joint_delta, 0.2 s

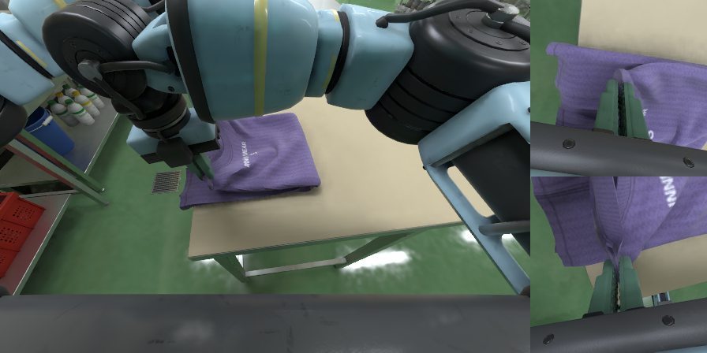R joints 136 -10 -87 81 -80 101 83, 427 113 893, 2 -14 -99, 14 -98 14, 5. L joints 132 24 -86 68 -82 93 52, 640 140 895, 1 -14 -99, 12 -98 14, 4. Torso joints 280. Base. Head 0 55. Camera 224 0 1170, 57 0 -82, 0 -100 0

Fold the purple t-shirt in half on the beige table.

R500509500512501500502495 L500494500497500500504502 B500504500
